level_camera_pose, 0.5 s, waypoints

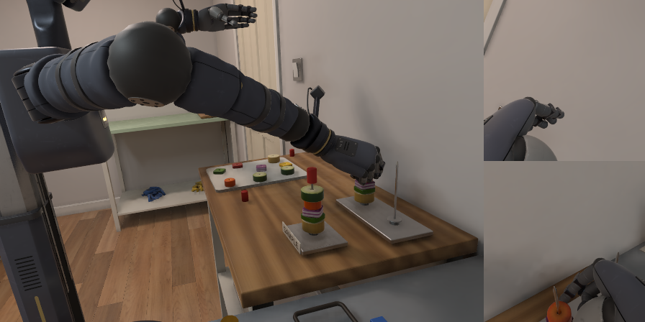R 253 237 647, 39 76 53, 81 -2 -58, 17, tips 15 23 124, 15 66 126, 7 45 63, -10 42 56, -22 41 51. L 19 -152 985, 86 31 -41, -50 36 -79, 96, tips 15 12 123, 21 -106 124, 4 -106 125, -13 -107 122, -28 -104 102. Camera 324, -2 28 96, 100 9 0
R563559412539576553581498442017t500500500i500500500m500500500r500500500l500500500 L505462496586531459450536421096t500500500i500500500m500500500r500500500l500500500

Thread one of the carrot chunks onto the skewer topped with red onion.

R559554409539576552581498442036t500486500i500517500m500498506r500500503l500499503
